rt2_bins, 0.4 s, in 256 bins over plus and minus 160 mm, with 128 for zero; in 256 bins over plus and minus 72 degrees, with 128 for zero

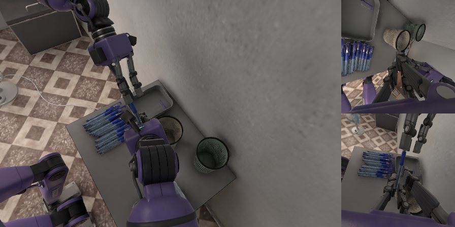R 483 -65 786, 22 64 -73, 98 -17 14, 9. L 501 20 831, -3 -75 -66, 51 -58 63, 4. Camera 372 -296 1347, 33 34 -88, 82 -57 8

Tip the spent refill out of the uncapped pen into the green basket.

0 128 128 128 128 128 128 255 121 131 124 151 187 193 246
